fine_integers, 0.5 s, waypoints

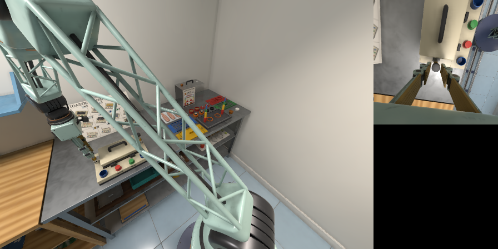R 748 369 153, 0 0 -100, -100 -2 0, 36. Base. Camera 50 161 743, 63 -44 -64, -57 -82 0
74784,36863,15262,-22407,22018,69,3588,0,0,0

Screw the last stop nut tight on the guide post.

74782,36856,15262,-29093,11659,55,3589,-1,-7,0
